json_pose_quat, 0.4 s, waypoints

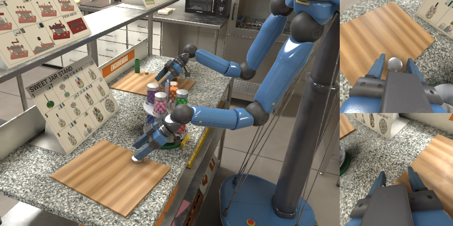R 639 -118 954, 63 44 -64, 57 -82 0, 62. L 651 439 908, 71 19 -68, 26 -96 0, 61. Base. Camera 459 1378 1623, 7 -87 -50, -99 -11 4
{"right": {"position": [0.639, -0.118, 0.954], "rotation": [0.126, -0.865, -0.271, -0.403], "gripper": 0.062}, "left": {"position": [0.651, 0.439, 0.908], "rotation": [0.054, -0.909, -0.121, -0.396], "gripper": 0.061}, "base": [0.000, 0.000, 0.000]}

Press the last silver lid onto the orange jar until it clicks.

{"left": {"position": [0.651, 0.439, 0.890]}}
